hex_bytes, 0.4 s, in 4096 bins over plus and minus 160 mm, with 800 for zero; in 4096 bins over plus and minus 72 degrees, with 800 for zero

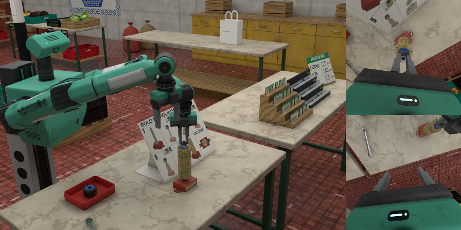R -35 517 1260, 0 100 1, 73 -1 68, 79. L 25 690 1467, 0 100 0, 100 0 6, 16. Base. Camera 919, -1 36 93, 100 3 0

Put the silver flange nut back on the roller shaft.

814814801800800800470828809803800800800FFF800800800
